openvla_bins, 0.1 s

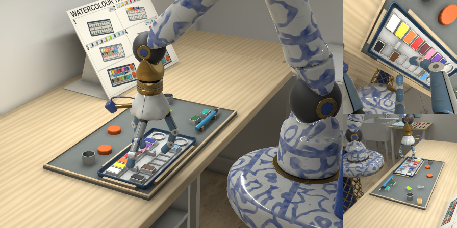R -49 82 1358, 0 91 42, 36 -39 85, 101, tips 0 -112 126, 28 16 146, -28 16 147. Base. Camera 716, 0 -91 -42

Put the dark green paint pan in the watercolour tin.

137 121 144 128 108 118 182 128 128 128 128 128 128 128 128 128 128 128 128
